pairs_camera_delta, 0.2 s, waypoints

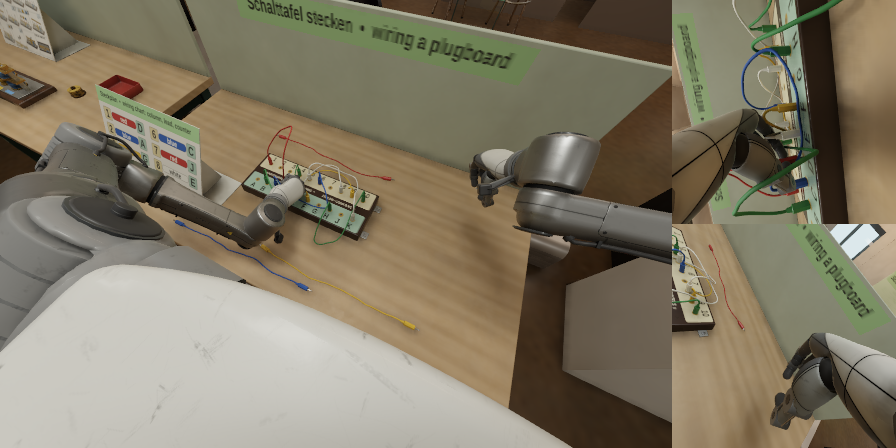R 336 -76 595, 19 50 85, -6 -85 51, 12, tips 16 31 122, 18 71 123, 7 47 80, -11 43 71. L -165 -124 812, -44 -36 82, -83 51 -22, 0, tips 18 -41 122, 19 -63 123, 7 -48 68, -11 -47 60. Base. Head 27 59. Camera 1500, 0 -51 -86

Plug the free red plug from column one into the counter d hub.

R: position x=+0 y=+0 z=+0 rotation rx=-0.1 ry=+0.0 rz=+0.0 grip=-1 thumb thumb_x=+0 thumb_y=+0 thumb_z=+0 index index_x=+0 index_y=+0 index_z=+0 middle middle_x=-1 middle_y=+0 middle_z=+0 ring ring_x=+0 ring_y=+0 ring_z=+0 | L: position x=+0 y=+3 z=+4 rotation rx=+0.1 ry=-0.2 rz=+0.3 grip=+1 thumb thumb_x=+3 thumb_y=-22 thumb_z=-10 index index_x=+4 index_y=+21 index_z=-12 middle middle_x=+0 middle_y=+0 middle_z=+0 ring ring_x=+0 ring_y=+0 ring_z=+0 | head pan=-0.1 tilt=+0.0
